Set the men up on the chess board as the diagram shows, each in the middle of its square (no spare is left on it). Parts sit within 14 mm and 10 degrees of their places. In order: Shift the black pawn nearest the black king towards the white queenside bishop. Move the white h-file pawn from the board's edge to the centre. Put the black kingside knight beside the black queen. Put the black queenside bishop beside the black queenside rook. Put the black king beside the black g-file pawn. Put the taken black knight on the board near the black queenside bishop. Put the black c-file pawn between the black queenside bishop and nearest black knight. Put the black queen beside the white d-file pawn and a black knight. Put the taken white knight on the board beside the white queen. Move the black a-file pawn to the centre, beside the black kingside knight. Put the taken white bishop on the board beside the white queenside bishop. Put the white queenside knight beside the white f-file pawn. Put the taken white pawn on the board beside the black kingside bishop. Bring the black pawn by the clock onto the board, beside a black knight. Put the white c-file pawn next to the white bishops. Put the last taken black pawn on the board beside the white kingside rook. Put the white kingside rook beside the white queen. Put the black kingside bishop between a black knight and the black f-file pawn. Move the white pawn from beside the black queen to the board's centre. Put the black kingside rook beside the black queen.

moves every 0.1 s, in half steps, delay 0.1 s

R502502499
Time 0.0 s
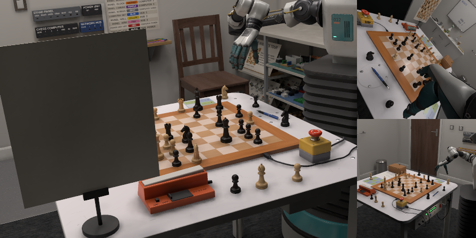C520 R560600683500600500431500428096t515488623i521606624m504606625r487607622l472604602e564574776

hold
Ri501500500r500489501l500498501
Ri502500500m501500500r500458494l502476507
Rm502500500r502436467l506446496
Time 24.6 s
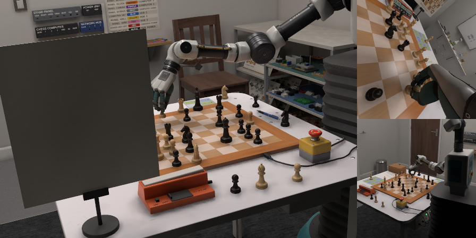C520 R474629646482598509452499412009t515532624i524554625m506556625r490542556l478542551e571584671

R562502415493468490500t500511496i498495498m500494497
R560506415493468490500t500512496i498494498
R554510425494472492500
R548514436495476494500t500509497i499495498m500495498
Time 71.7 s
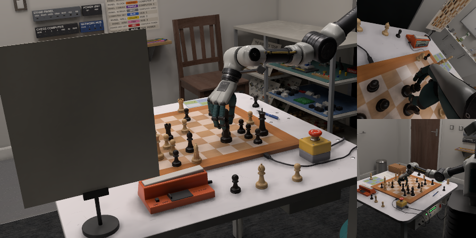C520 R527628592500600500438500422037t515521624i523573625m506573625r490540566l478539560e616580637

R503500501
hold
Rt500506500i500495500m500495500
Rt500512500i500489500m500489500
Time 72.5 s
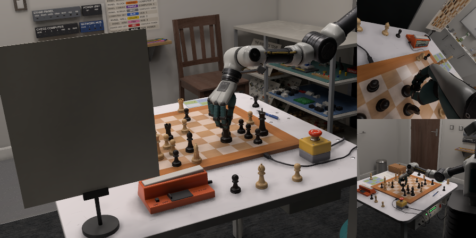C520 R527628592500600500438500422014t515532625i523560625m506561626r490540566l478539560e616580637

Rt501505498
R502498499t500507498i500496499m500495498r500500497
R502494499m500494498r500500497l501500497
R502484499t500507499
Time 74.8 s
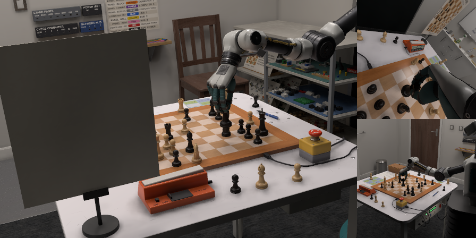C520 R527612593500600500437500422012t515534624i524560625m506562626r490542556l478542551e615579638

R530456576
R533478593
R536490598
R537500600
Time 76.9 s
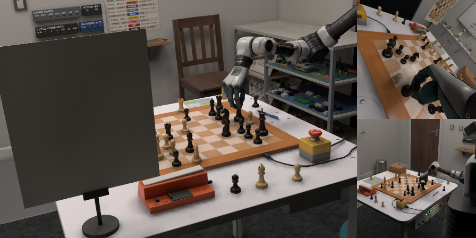C520 R544628640500600500438500422012t515534624i524560625m507562626r490543556l478542551e629592695

Rt500497500i500503500m501504500
Rt500495500i500506500m500506500
Rt500487500i500513500m500512500r500499502l500499504
R502502499t500490500i500511500m500508500r500498506l500499503
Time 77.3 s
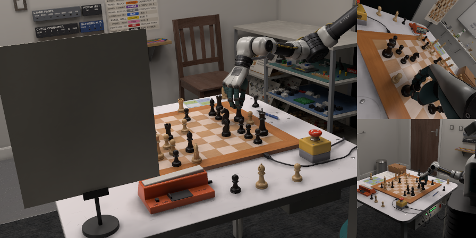C520 R544628640500600500438500422018t515531624i524563625m507565625r490543556l478542551e629592695

Ri500506500m500504500r500499504l501498506
Rt500499500l501499503
R502492499t500498500i500501500m500501500r501498503l500500503
R502474499r501498504l500500502
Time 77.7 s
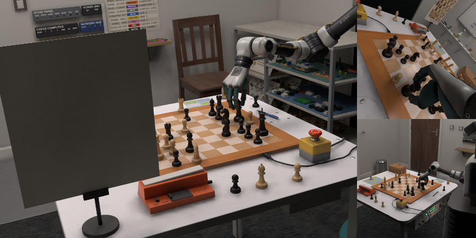C520 R544628640500600500438500422036t515521624i524572625m507572625r490541561l478540556e629592695

R500458504502504499500
R498448514504510498500r500500502
R495456528505520498500r499501502l501499502
R491470544509528496500
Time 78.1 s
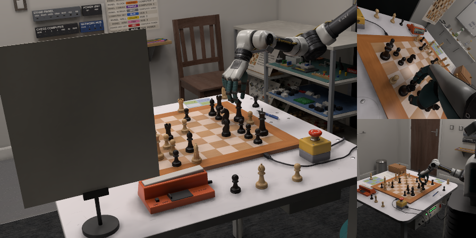C520 R544620642501600501435501424039t515520624i524574625m507574626r491539565l478540558e627589698

R490486551510534493500
R492492554510536493500
R492496554510536493500
R492500554508536494500
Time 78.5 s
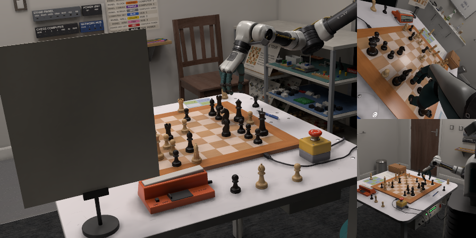C520 R542616653506600507419509442039t515520624i524574625m507574626r490540566l479539560e626584703

R491502557507536497500
R493502558507536497500
R494500555507536497500
R494500555507536497500
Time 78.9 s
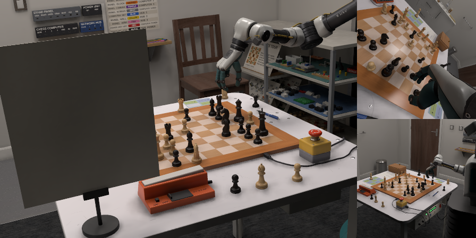C520 R540615665512599510407515467039t515520624i524574625m507574626r490540566l479539560e627581707

R495500557505538498500
R494500560505538498500
R495502557505536498500
R498500558506536499500
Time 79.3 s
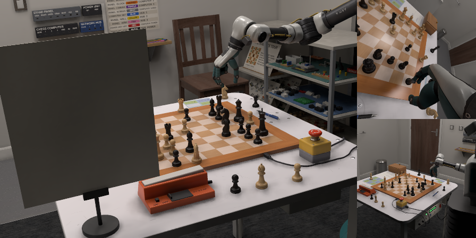C520 R539615679518598509402518498039t515520624i524574625m507574626r490540566l479539560e627576711

R500500557507538501500
R500500557505538502500
R500502557505536502500
R500500557507536501500
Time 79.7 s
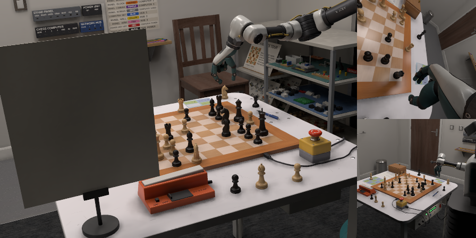C520 R538615692520598508405517526039t515520624i524574625m507574626r490540566l479539560e627572714

R501500556508536503500
R501500555508536503500
R503502556508538503500
R503502556510538502500
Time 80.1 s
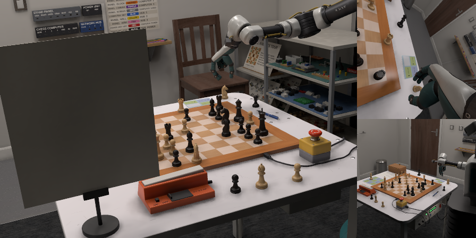C520 R538615703520598507414514548039t515520624i524574625m507574626r490540566l479539560e627572715

R504504553512536503500
R503508551512534503500
R504516553512534503500
R504528553512534503500
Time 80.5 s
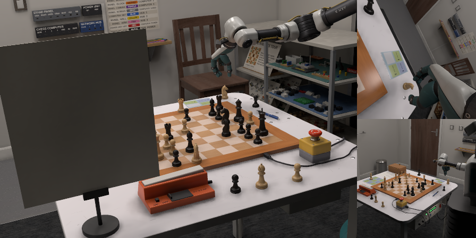C520 R538616715520598509430508571039t515520624i524574625m507574626r490540566l479539560e626575711

R505536540511528504500
R504540524510520502500
R504536514
R502526504503504501500
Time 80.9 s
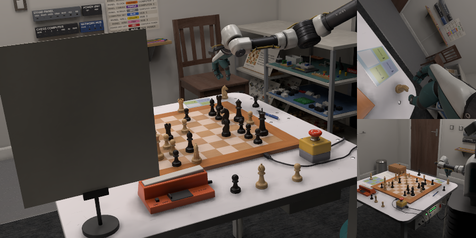C520 R539624724521597512447501585039t515520624i524574625m507574626r490540566l479539560e624581703

R503514501
hold
hold
hold
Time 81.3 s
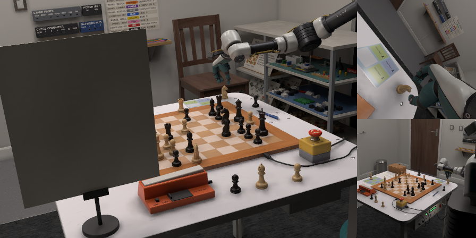C520 R539627725521597512448500586039t515520624i524574625m507574626r490540566l479539560e624582702

R502514499
R499530498
R501538497
R501538497
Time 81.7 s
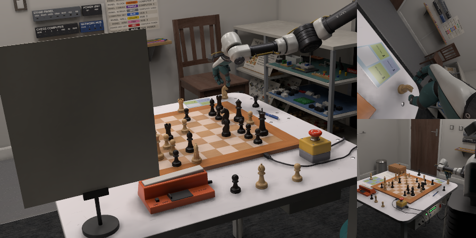C520 R539630725521597512448500586039t515520624i524574625m507574626r490540566l479539560e624583700

R502530499
R502520499
hold
hold
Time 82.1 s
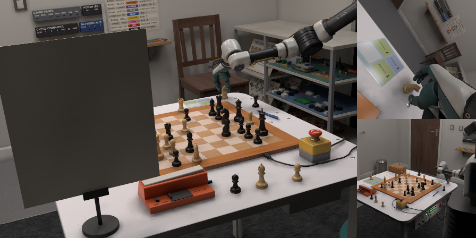C520 R539636725521597512448500586039t515520624i524574625m507574626r490540566l479539560e624585697

R502500499
hold
Rt500505500i500496500m499494500
hold
Rt500505500i500496500m500494500
Rt500504500i500496500m500494500
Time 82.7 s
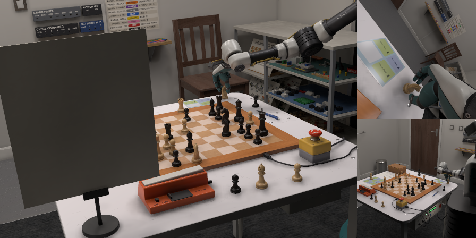C520 R539637725521597512448500586032t515523624i524571625m506569626r490540566l479539560e624586697

Rt500504500i500496500m500494500
Rt500504500i500496500m500494500
Rt500504500i500496500m500494500
Rt500504500i500496500m500494500
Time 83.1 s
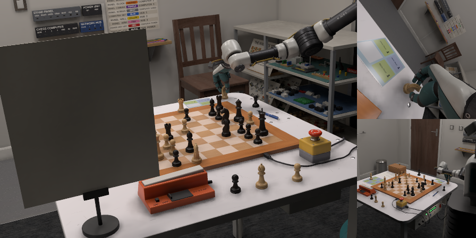C520 R539637725521597512448500586021t515528624i524566625m506562626r490540566l479539560e624586697

Rt500504500i500496501m500494500
Rt500505500i500496500m500494499
Rt500505500i500495500m500494499
Rt500503500i500494500m500497500
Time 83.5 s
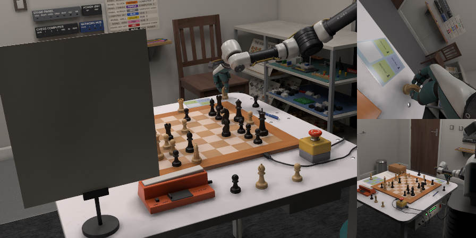C520 R539637725521597512448500586012t515532625i524562626m506556626r490540566l479539560e624586697

Rt500499500i500495500m500500499
Rt500502499i500498500m500498499
Rt500508498i499499499m500496498r500500499l500500499
Rt501513496i499498498m500494498r500500497l500500497
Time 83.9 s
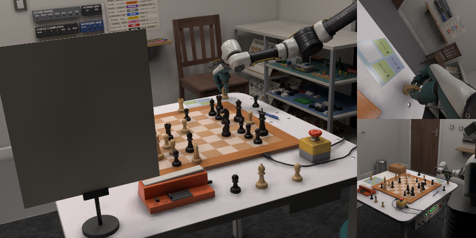C520 R539636725521597512448500586009t515532625i524557626m506554625r490540566l479539560e624586697

Rt501512497i499497498l501500497
R502498499r500500497
R502494499i499495499r500500497l501501497
R500486500
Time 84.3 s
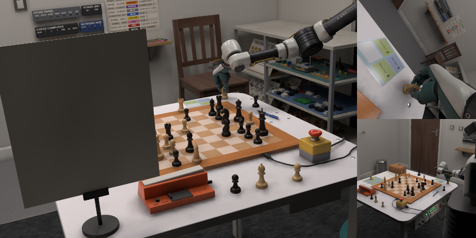C520 R539636725521597512448500586007t516534624i524558625m507554626r490540563l479539557e624585697

R502478499t500509497r500500497
R502476499r500501497l500500498
R502482499
R502488499t500510497r500501497l500500498
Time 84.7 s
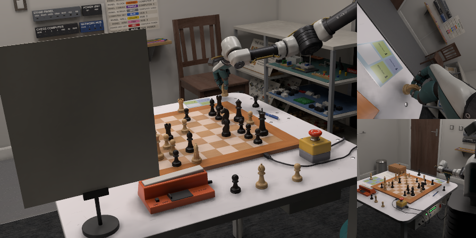C520 R539632725520597513448500586007t516534624i524558626m507554626r490540560l479540554e624584699

R502496499
hold
Rr500501499l500501499
R501498497
R500486496500498500500
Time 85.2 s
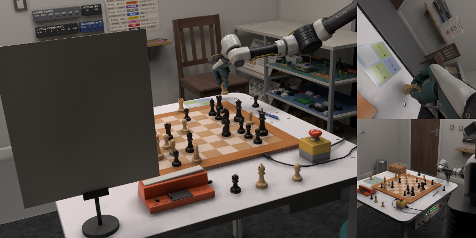C520 R539631725521597512448500586007t516534624i524558626m507554626r490541557l478540552e624584699

R500474489500496500500r500501499l500501499
R494466472499490503500
R486468449499484503500
R479476430497480503500
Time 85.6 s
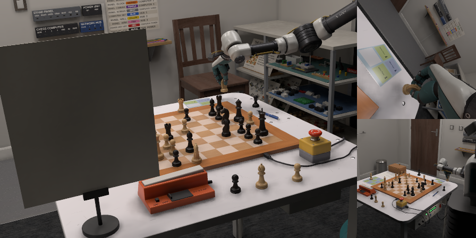C520 R538626722519597513445500583007t516534624i524558626m507554626r490542556l478541551e624583701

R475486415495476504500
R476482412495474504500
R477470420497474503500
R484458446499482503500
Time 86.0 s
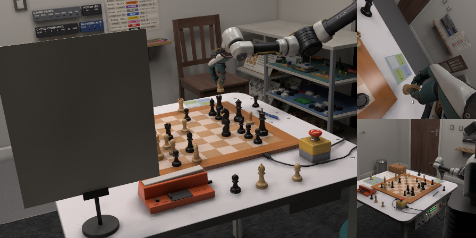C520 R532621703514598514430500571007t516534624i524558626m507554626r490542556l478542551e622586692

R491456471498492501500
R498472490498496501500
R501490497
hold
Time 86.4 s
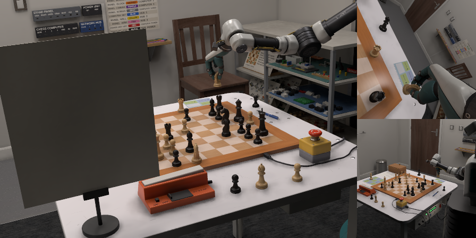C520 R530614697512598514425500566007t516534624i524558626m507554626r490542556l478542551e620585691

hold
B501498504
B506492515
B512484531
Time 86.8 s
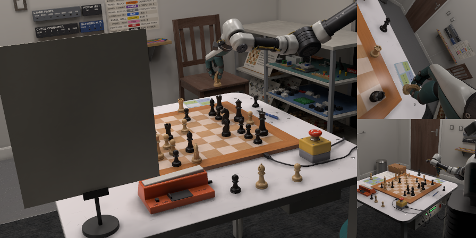C520 R529613697512598514425500566007t516534624i524558626m507554626r490542556l478542551e620585691

B518476546
B522471557
B525467565
B527465569
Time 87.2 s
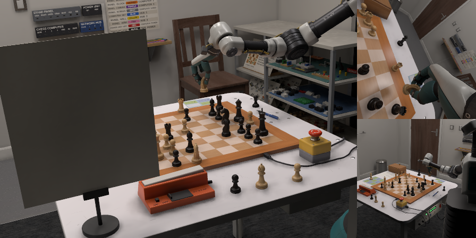C520 R508614671510598515416500554007t516534624i524558626m507554626r490542556l478542551e595585676

B527466567
B525469563
B521472556
B516479542
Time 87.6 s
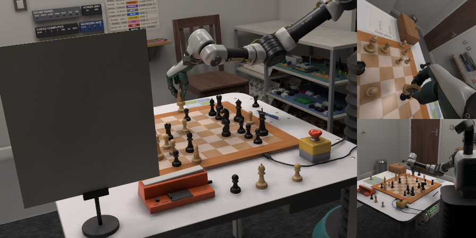C520 R488614636507598517408500538007t516534624i524558626m507554626r490542556l478542551e576585660

B510486526
B504495511
hold
hold
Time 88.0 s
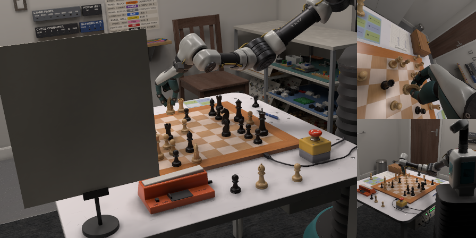C520 R481614618506598518405500530007t516534624i524558626m507554626r490542556l478542551e566585649

hold
hold
hold
hold
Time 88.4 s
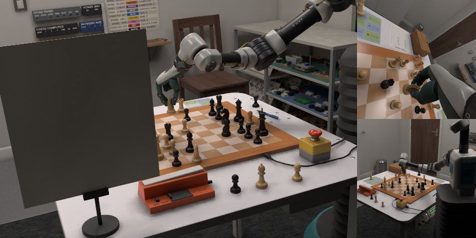C520 R481614618505598517405500530007t516534624i524558626m507554626r490542556l478542551e567585649

R502500499500494500500
R498500496500486500500
R494500496500478500500
R493500494500470500500
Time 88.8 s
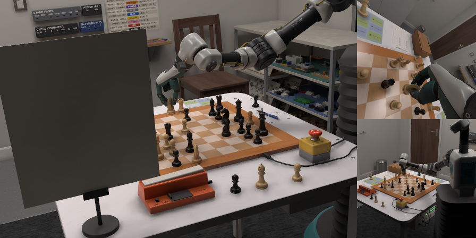C520 R481614618505598518403500525007t516534624i524558626m507554626r490542556l478542551e567585651

R492500493503466501500
R492500493503466501500
R492500493500466500500
R492498493500464500500
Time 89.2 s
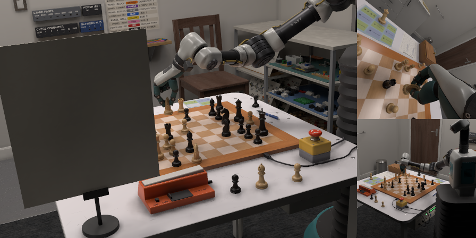C520 R479614617500598520400500502007t516534624i524558626m507554626r490542556l478542551e566583656

R492500493500464500500
R492500493500464500500
R492500493501464502500
R490500493501464502500
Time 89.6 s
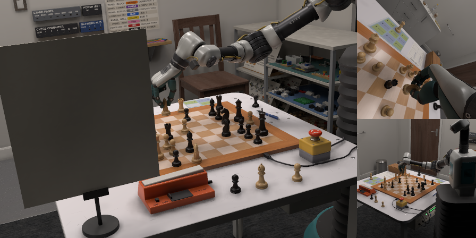C520 R477614615495598520403500475007t516534624i524558626m507554626r490542556l478542551e565580662

R491500495500464500500
R493500494500466500500
R492500493501466502500
R492500493501464502500
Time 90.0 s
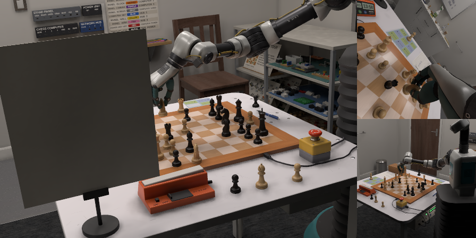C520 R474613614489598519414500450007t516534624i524558626m507554626r490542556l478542551e564576666

R490498493501464502500
R491500495500464500500
R492502493498464501500
R492504493499464503500
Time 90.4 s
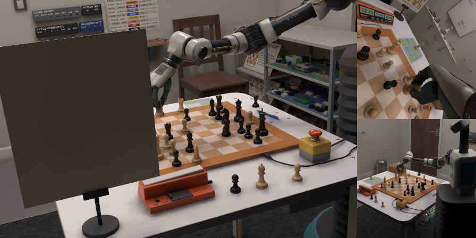C520 R471614612484597515433500426007t516534624i524558626m507554626r490542556l478542551e562573666

R491510495501466502500
R491518495503466501500
R493532494500468500500
R496544495500472500500
